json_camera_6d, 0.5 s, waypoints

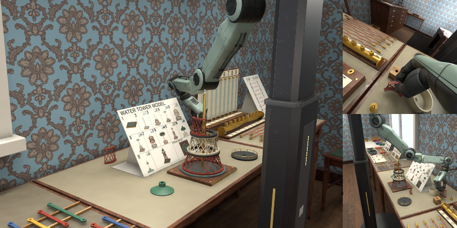R 153 53 2003, 5 88 47, 84 22 -49, 0, tips 19 47 148, 31 60 149, 9 63 149, -13 50 70. Base. Camera 1348, 1 -98 -22
{"arm": {"position": [0.153, 0.053, 2.003], "rotation": [0.536, -0.424, 0.730, 0.843, 0.217, -0.493], "gripper": 0.000, "thumb": [0.019, 0.047, 0.148], "index": [0.031, 0.060, 0.149], "middle": [0.009, 0.063, 0.149], "ring": [-0.013, 0.050, 0.070]}, "base": [0.000, 0.000, 0.000]}

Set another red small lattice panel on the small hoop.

{"arm": {"position": [0.154, 0.037, 2.001], "rotation": [0.467, -0.433, 0.771, 0.884, 0.197, -0.424], "gripper": 0.000, "thumb": [0.021, 0.062, 0.142], "index": [0.029, 0.052, 0.146], "middle": [0.008, 0.057, 0.146], "ring": [-0.013, 0.050, 0.069]}, "base": [0.000, 0.000, 0.000]}
